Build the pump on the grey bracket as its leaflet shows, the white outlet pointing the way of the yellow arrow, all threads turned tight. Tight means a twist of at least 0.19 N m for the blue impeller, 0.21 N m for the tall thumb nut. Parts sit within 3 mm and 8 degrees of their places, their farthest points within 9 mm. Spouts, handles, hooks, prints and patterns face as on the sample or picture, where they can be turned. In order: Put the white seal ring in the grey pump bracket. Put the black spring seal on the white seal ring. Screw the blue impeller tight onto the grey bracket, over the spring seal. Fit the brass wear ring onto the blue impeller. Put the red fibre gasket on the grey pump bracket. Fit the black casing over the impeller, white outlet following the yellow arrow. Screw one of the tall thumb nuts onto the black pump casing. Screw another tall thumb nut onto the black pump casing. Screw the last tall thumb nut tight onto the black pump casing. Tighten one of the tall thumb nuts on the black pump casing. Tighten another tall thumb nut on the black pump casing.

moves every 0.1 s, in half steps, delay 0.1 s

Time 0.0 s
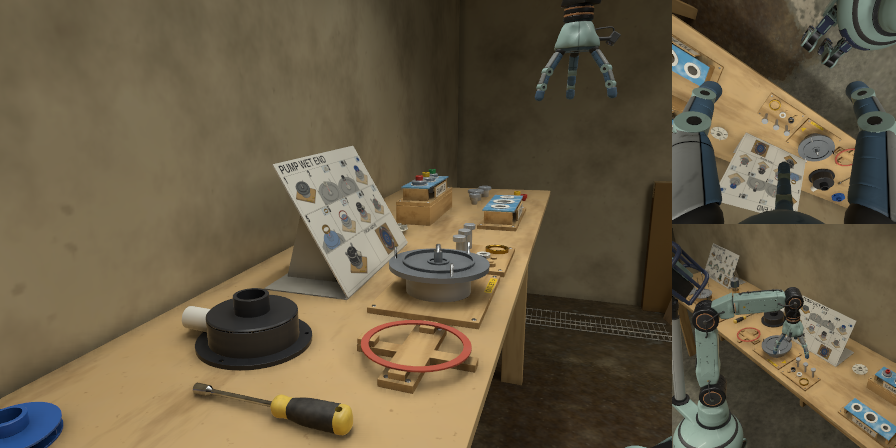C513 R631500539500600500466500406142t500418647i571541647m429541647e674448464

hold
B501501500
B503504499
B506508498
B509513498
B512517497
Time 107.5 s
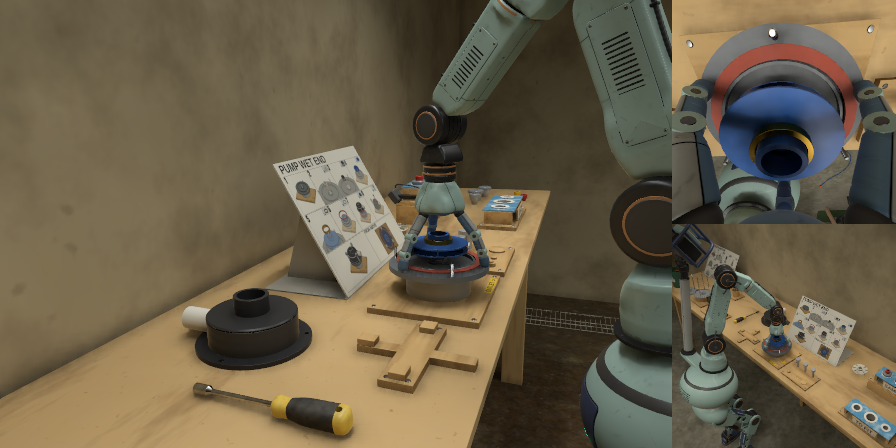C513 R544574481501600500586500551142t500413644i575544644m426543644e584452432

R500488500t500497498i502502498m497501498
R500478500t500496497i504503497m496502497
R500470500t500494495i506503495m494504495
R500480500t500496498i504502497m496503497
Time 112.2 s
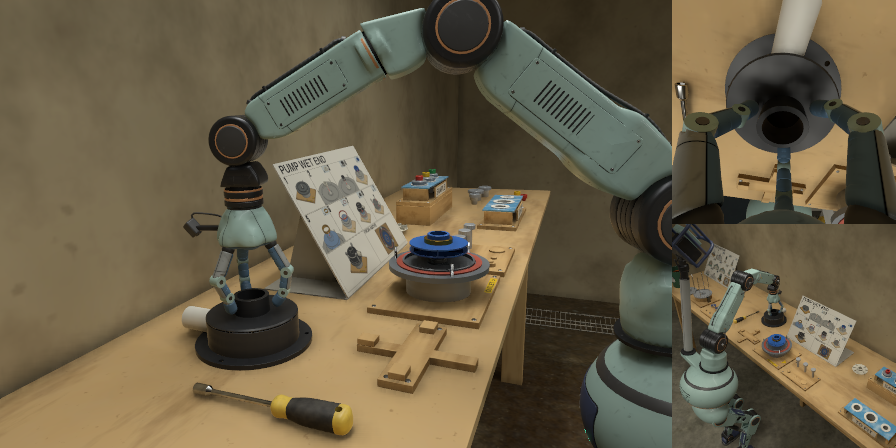C513 R460575440500600500563500577065t500460647i535520646m464520647e540479428

Rt500506500i496497500m504498500
Rt500501500i496497500m504498500
Ri496497500m504497500
Rt500502500i499500500m501500500
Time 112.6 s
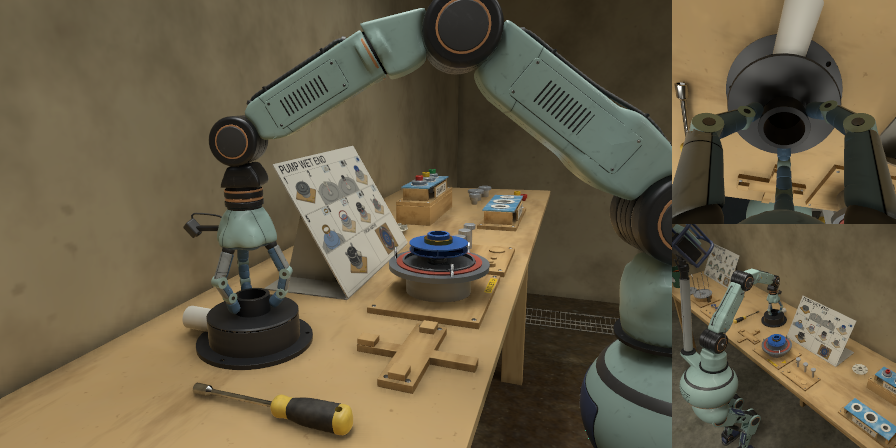C513 R460575440500600500563500577055t500464647i531518647m469518647e540479428

Rt500513497i487493496m513493496
Rt500523492i475486489m525486489
Rt500529487i466480481m534480481
R500498500
R500492500t500526488
R500482500i467481482
R500464500t500526489m533481482
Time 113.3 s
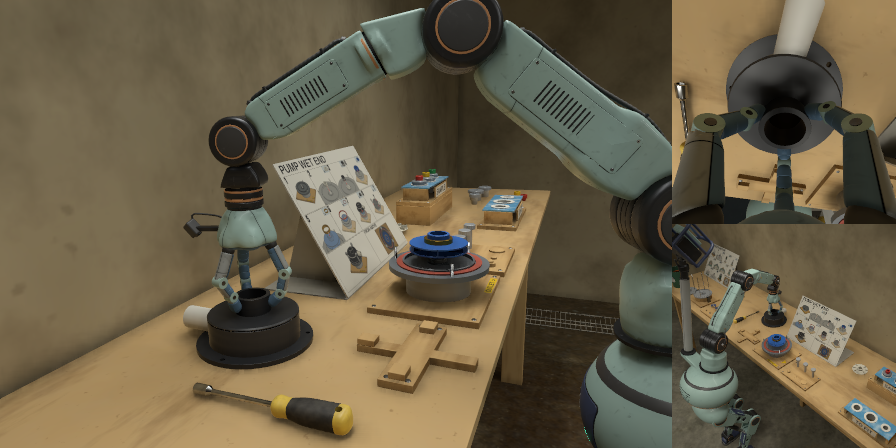C513 R460575440500600500563500577050t500468646i529517646m471517646e540479428

R500444500500504500500
R500420500500516500500
R502402501500530500500
R510394502498536499500
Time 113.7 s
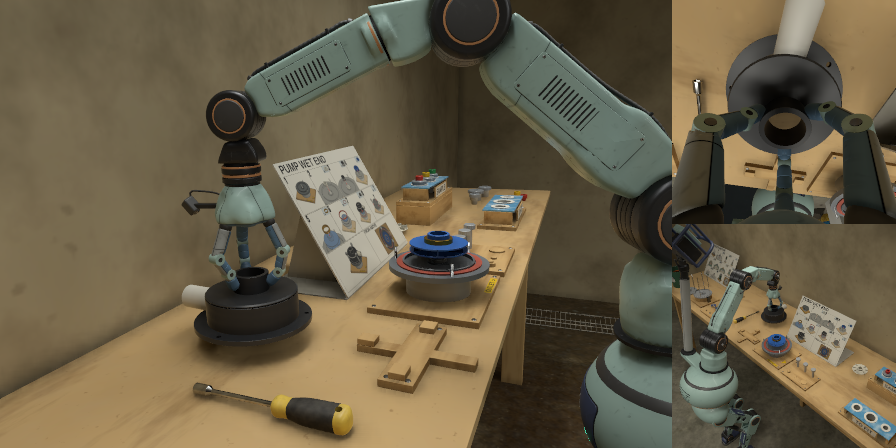C513 R460564440500600500567500574050t500468646i529518646m471517646e543476428

R524398505498538499500
R552418510500540500500
R578444514500538500500
R597470517501538498500
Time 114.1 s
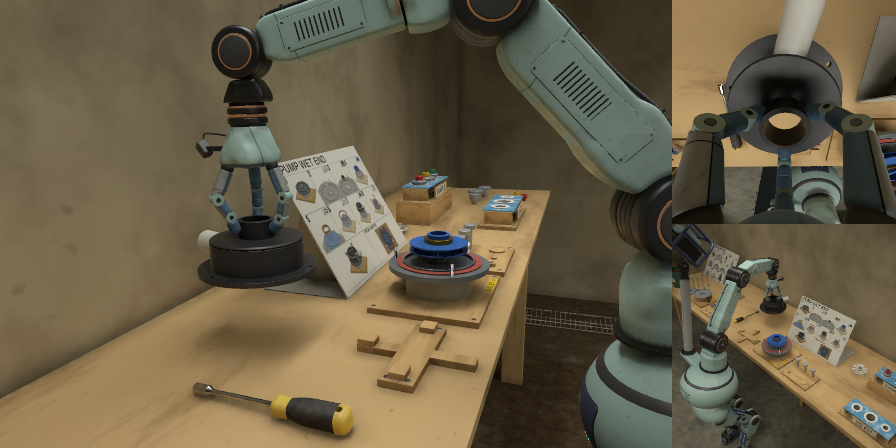C513 R466543441500600500586501552050t500468646i529517646m471517646e551468427

R603488522501540498500
R606498525500538500500
R607500528500538500500
R604498531499538497500
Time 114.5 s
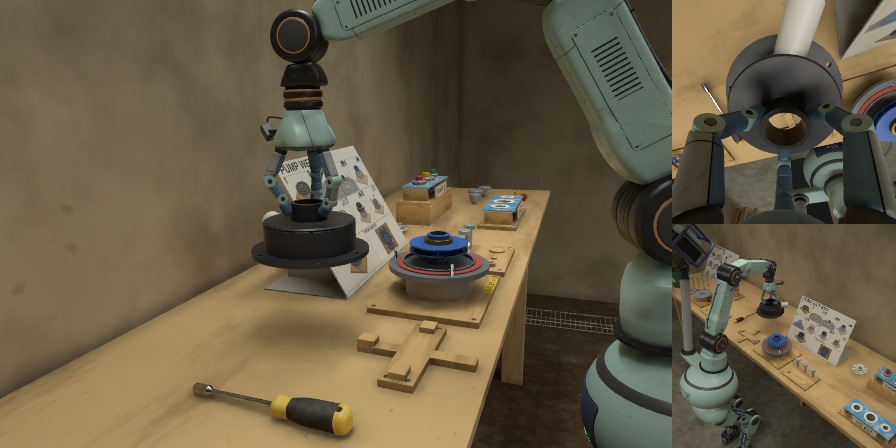C513 R487540446499600500597501525050t500468646i529518646m471517646e570456426

R599498538499540497500
R597498548501540498500
R595498553501538498500
R590498560501538498500
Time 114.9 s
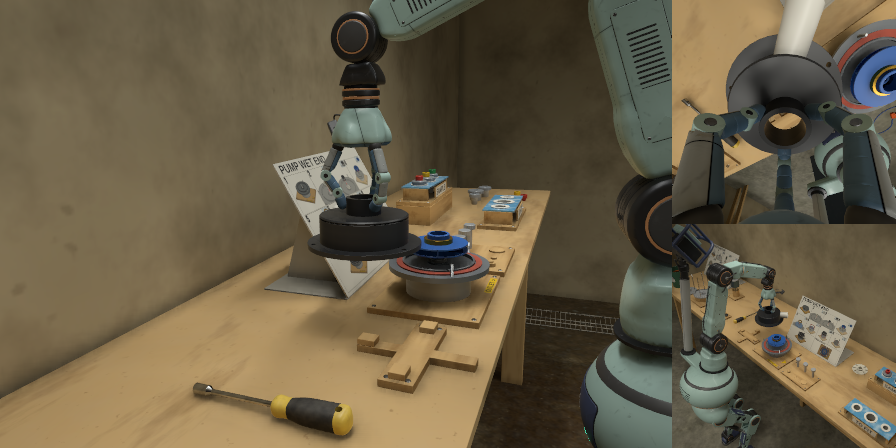C513 R509540454499600500600501496050t500468646i529518646m471517646e587451424

R588498565501540498500
R583496568501538498500
R581498571501538498500i466482482m534482482
R576500569501536498500
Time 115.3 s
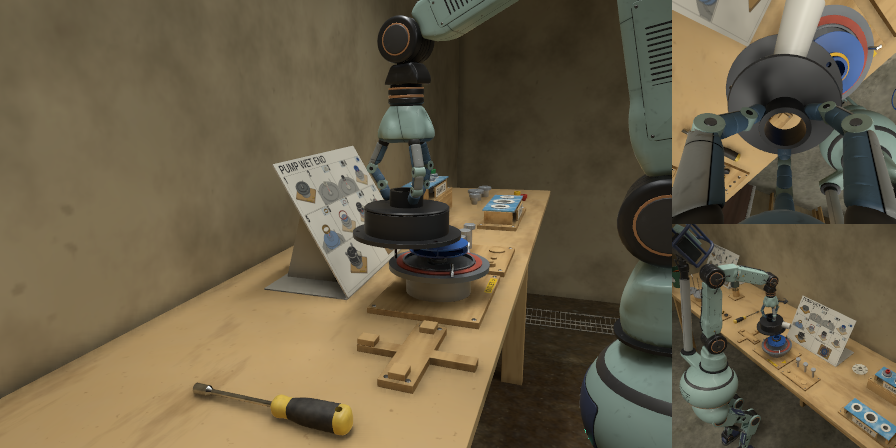C513 R529540468499600499594501467050t500468646i529518646m471517646e596449420

R568506562501534498500
R546526542501528498500
R523544524501524498500
R508546512501516498500
